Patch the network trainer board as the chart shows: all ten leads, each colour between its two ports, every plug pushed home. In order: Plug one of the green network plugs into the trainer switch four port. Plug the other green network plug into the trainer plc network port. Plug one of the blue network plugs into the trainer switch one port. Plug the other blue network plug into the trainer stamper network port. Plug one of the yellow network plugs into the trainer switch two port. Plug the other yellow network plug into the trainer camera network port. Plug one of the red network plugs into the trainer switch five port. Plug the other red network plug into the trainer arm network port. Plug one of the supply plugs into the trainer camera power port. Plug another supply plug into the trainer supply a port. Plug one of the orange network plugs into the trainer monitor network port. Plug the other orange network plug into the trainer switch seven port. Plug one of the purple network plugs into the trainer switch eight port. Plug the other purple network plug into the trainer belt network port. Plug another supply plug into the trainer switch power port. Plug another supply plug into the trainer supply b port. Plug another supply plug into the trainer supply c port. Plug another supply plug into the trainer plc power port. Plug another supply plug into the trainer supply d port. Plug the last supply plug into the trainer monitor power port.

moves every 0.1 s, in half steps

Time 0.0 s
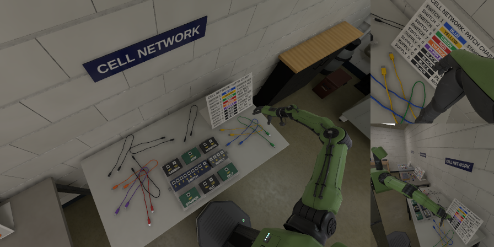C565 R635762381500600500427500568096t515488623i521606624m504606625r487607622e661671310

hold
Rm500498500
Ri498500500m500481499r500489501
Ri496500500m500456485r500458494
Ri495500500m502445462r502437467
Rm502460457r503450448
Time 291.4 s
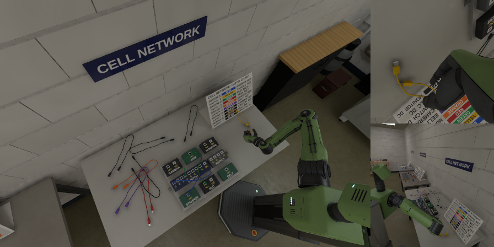C565 R622789369528536589422562499016t515525624i515568625m507543574r490540566e682723361

R422506515485492533500
R422506515482492533500e457452524
R423506517479492533500e451444526
R421506518476492530500e453448519
R424504521475492529500
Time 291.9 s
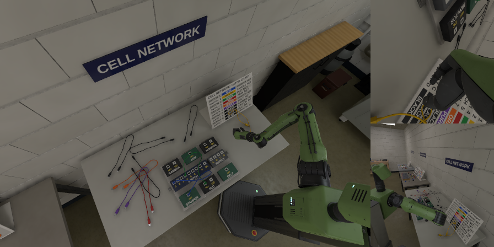C565 R600792374508557582407534485016t515525624i515568625m507543574r490540566e672712366

R428502523472494526500
R433502524471494524500
R440504523468494521500
R450502522467494517500
R458500522465496516500
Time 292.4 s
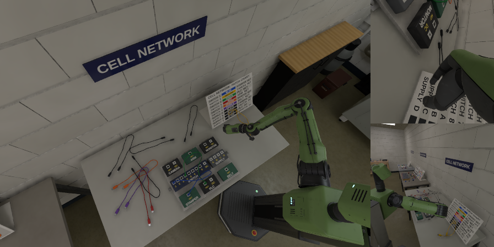C565 R583793379490577563404509474016t515525624i515568625m507543574r490540566e663703368

R468500521464496511500
R478500520463496507500
R486498521462496506500
R495496521463498504500
R505492520463498501500
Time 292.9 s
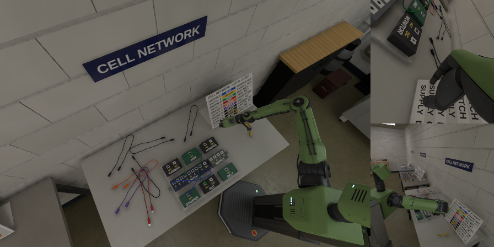C565 R577794384483593532404492472016t515525624i515568625m507543574r490540566e660699369

R516492520460500498500
R525490521462502497500
R535492520463502496500
R545494519462504494500
R554496518462506494500
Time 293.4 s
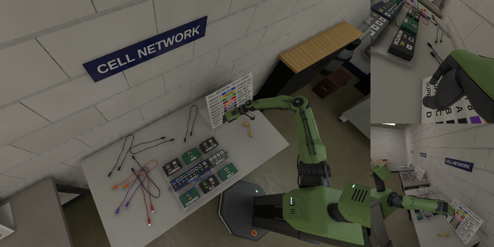C565 R585792388486599497404486477016t515525624i515568625m507543574r490540566e660700369

R563496515463506493500
R573502511464506490500
R582506509464508490500
R588512503465512489500
R593518498465514489500
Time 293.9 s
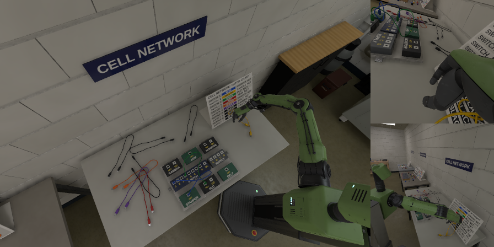C565 R606793390492593465401488490016t515525624i515568625m507543574r490540566e666706368

R599524493468514489500
R600528487471516489500
R590530482475516491500
R579528482479514489500
R564520484483512491500
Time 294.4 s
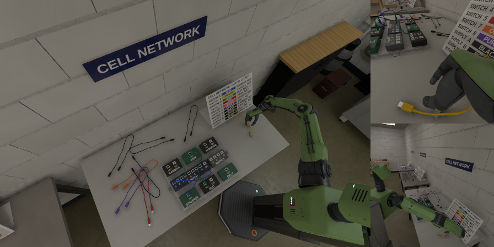C565 R631800386493582443400497507016t515525624i515568625m507543574r490540566e677715365

R546514488489508494500
R524508491494504497500
hold
hold
R500500500500500500500
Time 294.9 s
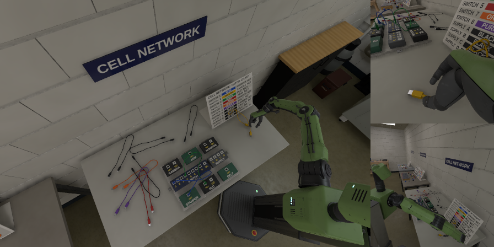C565 R637801384493579439401500512016t515525624i515568625m507543574r490540566e679716363

R499502499
R496510490
R492520480500502500500
R490526474
R490526474503502500500
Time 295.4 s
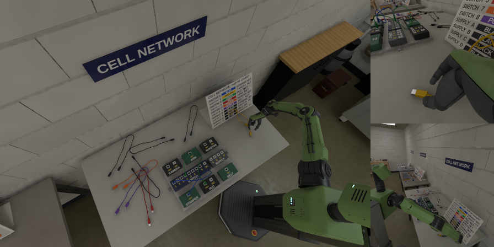C565 R636806380492579439401500513016t515525624i515568625m507543574r490540566e681717363

R491524478
R492520480504502499500
R495520486504504499500
R498518491506504500500
R500516494506502500500
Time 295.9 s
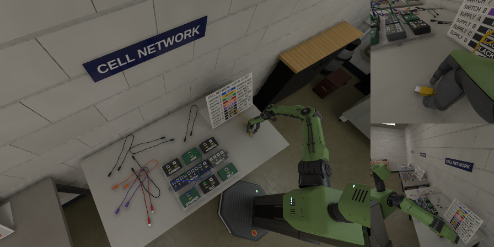C565 R634812376491582443401500516016t515525624i515568625m507543574r490540566e683718362

R499512496
R499508499501500499500
hold
hold
Rt498504500i499497500
Ri499496500
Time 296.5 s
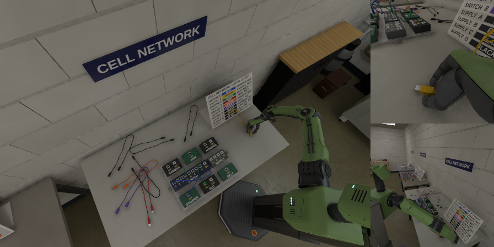C565 R634813376491582444401500515016t516525624i516568625m507543574r490540566e683719362

Rt499505500
Rt499505500i500495500
Rt499505500i500494500
Rt499505500
Rt499505500i501493500
